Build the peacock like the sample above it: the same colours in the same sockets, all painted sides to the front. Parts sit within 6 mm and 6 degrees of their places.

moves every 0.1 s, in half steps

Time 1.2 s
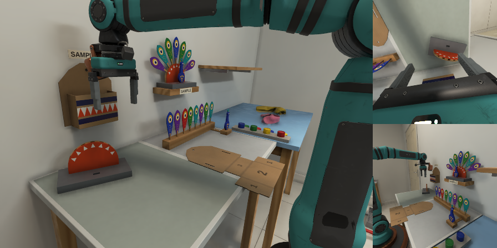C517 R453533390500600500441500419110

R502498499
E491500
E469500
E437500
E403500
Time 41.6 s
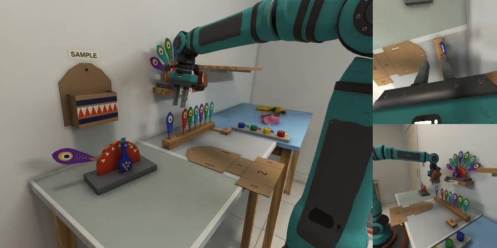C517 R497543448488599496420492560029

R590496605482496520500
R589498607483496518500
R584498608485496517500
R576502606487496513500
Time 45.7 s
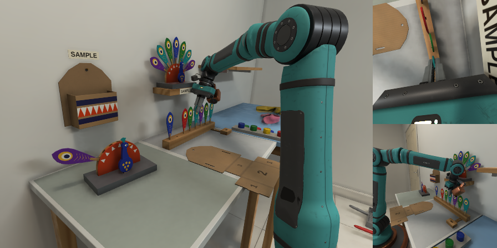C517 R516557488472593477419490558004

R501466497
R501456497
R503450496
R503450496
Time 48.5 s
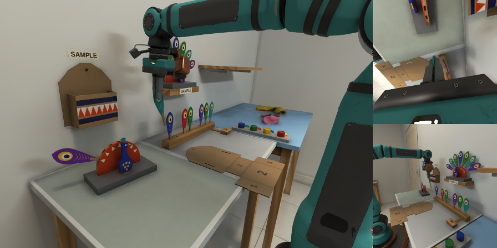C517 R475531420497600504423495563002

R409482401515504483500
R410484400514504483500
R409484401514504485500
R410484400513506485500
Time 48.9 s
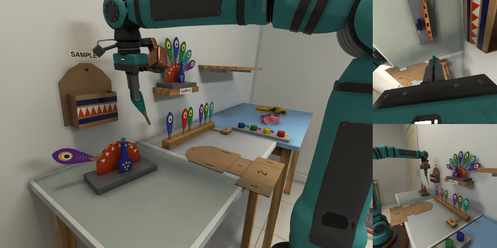C517 R460528404508599513424497565002

R411486399513506485500
R409490399511504486500
R408492399510504487500
R410496400509504487500
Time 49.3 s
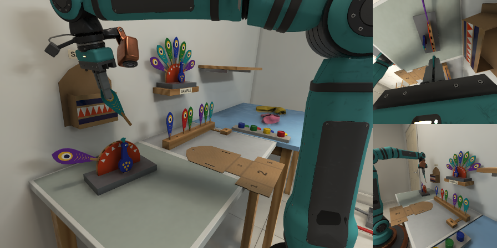C517 R447527389515597519426498567002

R410500399509504489500
R414510403509504489500
R419522410508504491500
R430540421506502492500
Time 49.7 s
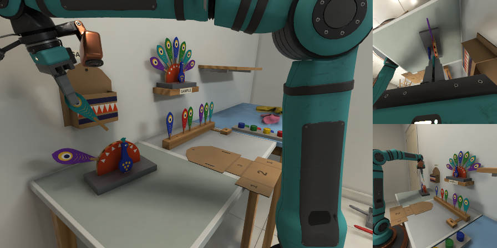C517 R430529371523594525427500569002

R443552436505502494500
R466556459504502495500
R488550483502502497500
R508542503
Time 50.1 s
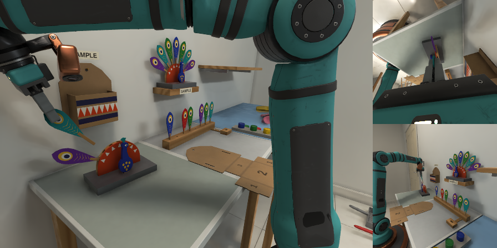C517 R424538364526593527428500569002

R517534514
R517520514500500500500
hold
hold
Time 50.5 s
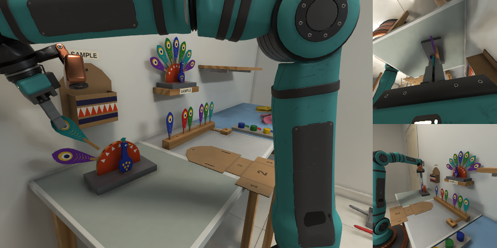C517 R426542366526593527428500569002

hold
hold
hold
R504498501
R505498503
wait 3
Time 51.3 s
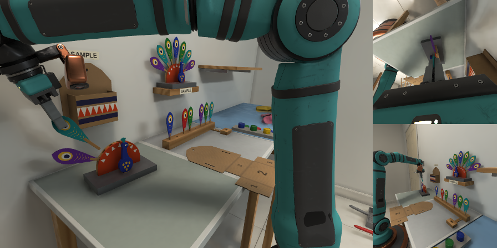C517 R426542367526593527428500569002

R508504506
R513508509
R515512513
R515512513
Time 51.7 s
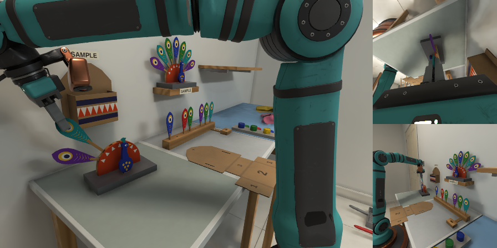C517 R428544368526593527428500569002

R515516513
R517520514
R520522517
R520522517
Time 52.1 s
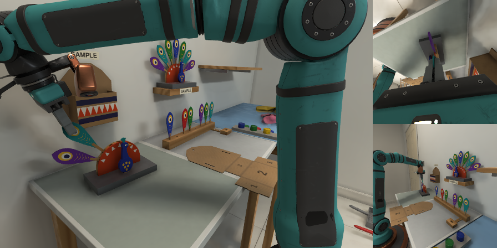C517 R430547371526593527428500569002

R520522517
R515518513
R510512510
R506504505
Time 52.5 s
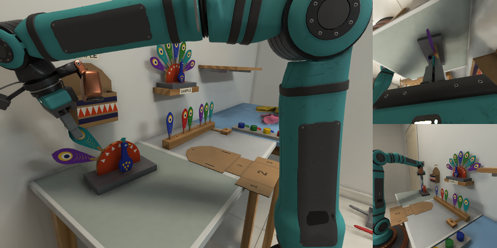C517 R432550372526593527428500569002

hold
hold
R505500504500500500527
hold
R504500501
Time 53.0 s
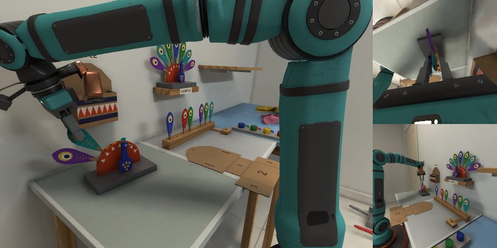C517 R432551373526593527428500569029

hold
hold
hold
hold
R503476502
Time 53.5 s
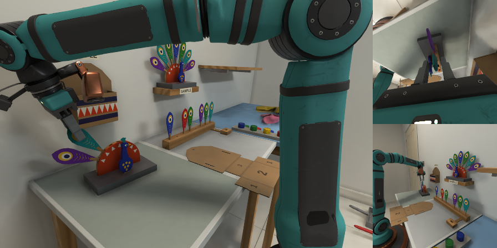C517 R432551373526593527428500569029

R505452504
R509432509499500502500
R515424513
R531426532495500504500
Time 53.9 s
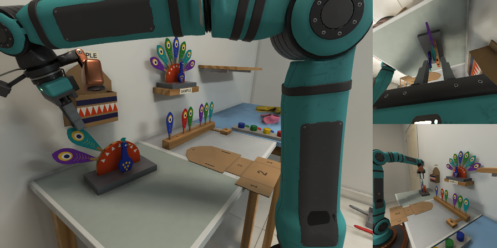C517 R433542374526593527428500569029

R548432552493498507500
R570448573490496510500
R583466589492496511500
R592484596490496513500
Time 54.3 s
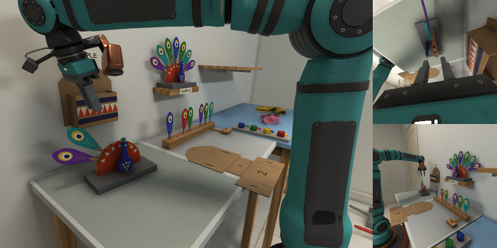C517 R442533384521595522427500568029

R593494602489496514500
R595502601487494515500
R595504602487494518500
R595508601486494519500
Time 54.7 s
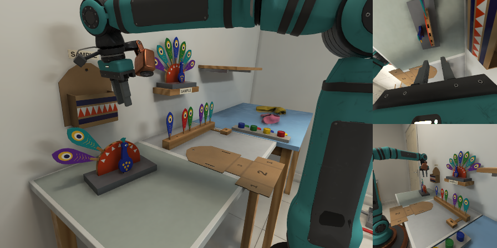C517 R458533401512598515425499566029

R594510602484494520500
R593510603482494521500
R593512602483494522500
R593512599482494522500
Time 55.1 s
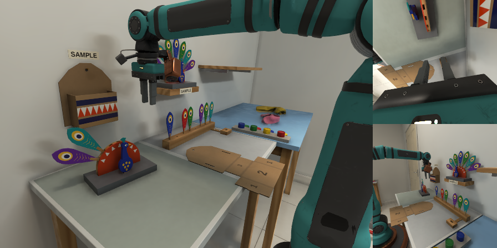C517 R473535418500600505423497564029

R593514599484492521500
R592514601484492521500
R590512602485494519500
R591512602484494519500
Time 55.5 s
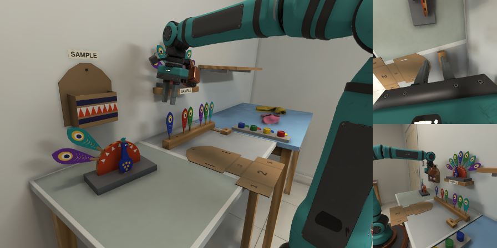C517 R488538435487599494421493561029

R590514603485494517500
R589516607487494516500
R585516607488496515500
R574518610489496513500
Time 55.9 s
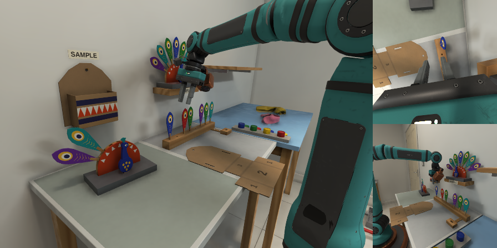C517 R502540452477596485420490559029

R561518608490496510500
R541520603493496508500
R523522594495498507500
R507520575
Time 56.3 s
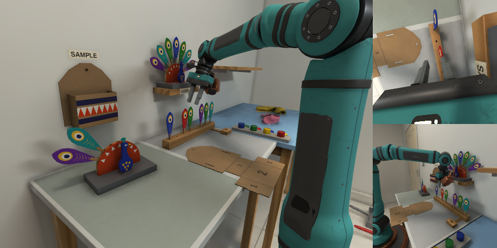C517 R510543468473594480419489558029

R498516557499500503500
R494508532
hold
R496498502500500500500
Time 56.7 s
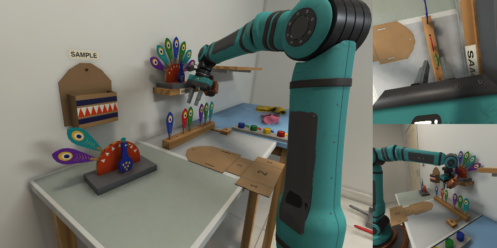C517 R510546478471593479419488558029

R499496498
hold
hold
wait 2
R499496494
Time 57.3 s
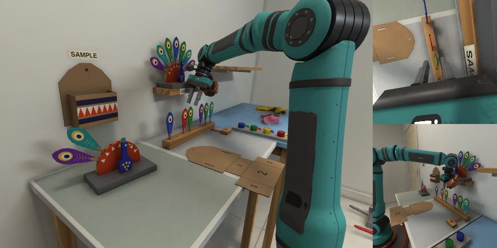C517 R510546478471593479419488558029

hold
hold
hold
hold
R497518499
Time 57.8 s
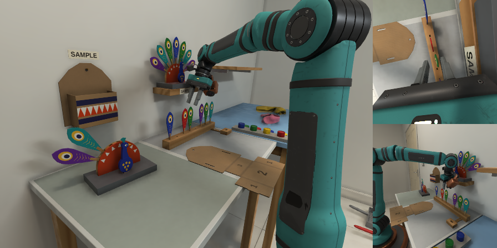C517 R510546478471593479419488558029

R495538498
R494552501
R496552500
R497540499
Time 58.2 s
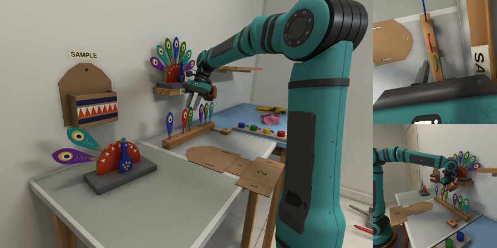C517 R509552478471593479419488558029

R497528499
R499516498
hold
hold
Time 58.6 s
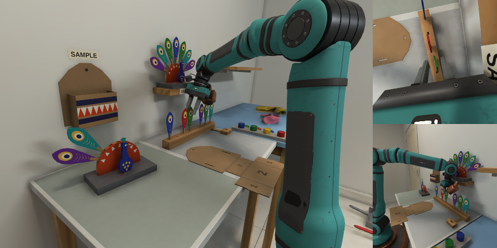C517 R508558478471593479419488558029

R501496497500500500470
hold
R499498498
hold
